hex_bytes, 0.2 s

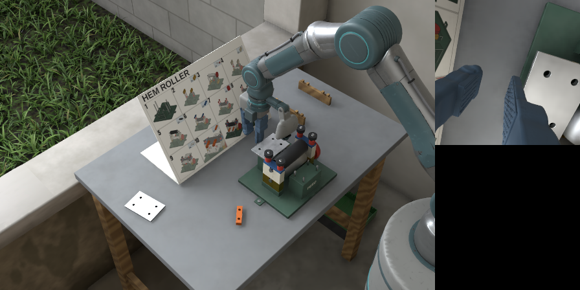R 90 1095 1101, 0 100 1, 70 0 -72, 30. Base. Camera 1189, -2 72 70, 100 3 0

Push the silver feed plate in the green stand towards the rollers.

7FF83E7FF800800800AB2800800800
